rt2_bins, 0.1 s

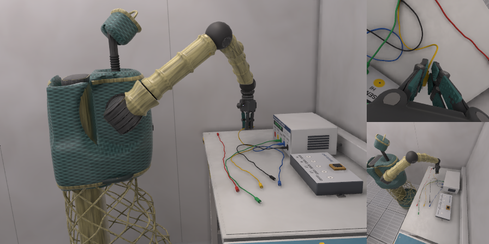R 732 139 950, -1 -1 -100, -29 96 0, 11. Base. Camera 110 -1640 1441, 14 96 -24, 99 -16 -5

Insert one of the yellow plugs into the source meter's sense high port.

0 133 115 126 128 128 109 255 128 128 128
